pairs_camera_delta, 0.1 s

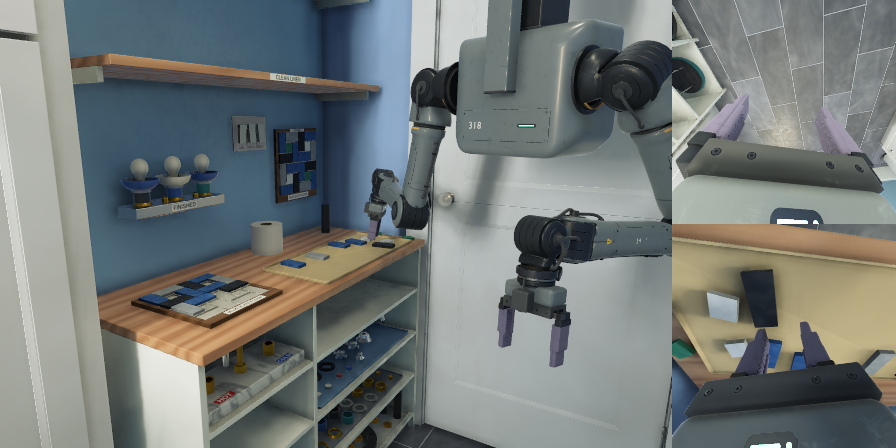R 137 39 1781, -15 95 26, -28 21 -94, 45. L 353 228 885, -4 99 12, 57 12 -81, 94. Base. Camera 465, 0 -98 -21

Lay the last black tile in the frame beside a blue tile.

R: position x=+21 y=-1 z=+14 rotation rx=-0.5 ry=+6.1 rz=+0.8 | L: position x=+0 y=+0 z=+0
